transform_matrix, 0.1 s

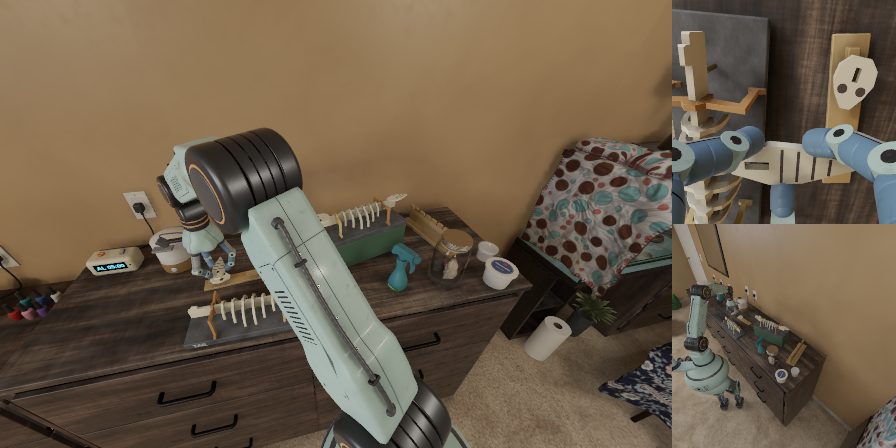R 527 -161 1072, 0 0 -100, 23 -97 0, 34, tips 0 -23 146, 19 12 145, -26 14 147. Base. Head -64 36. Camera 8 132 1580, 36 -73 -59, -90 -44 0
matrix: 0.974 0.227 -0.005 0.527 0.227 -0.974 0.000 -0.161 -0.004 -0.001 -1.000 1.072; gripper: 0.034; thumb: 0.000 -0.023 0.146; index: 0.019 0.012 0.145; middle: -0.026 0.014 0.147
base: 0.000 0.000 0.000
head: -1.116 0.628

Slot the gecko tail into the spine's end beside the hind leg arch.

matrix: 0.865 0.501 -0.004 0.529 0.501 -0.865 -0.001 -0.141 -0.004 -0.001 -1.000 1.072; gripper: 0.019; thumb: 0.000 -0.019 0.144; index: 0.011 0.013 0.143; middle: -0.013 0.007 0.141
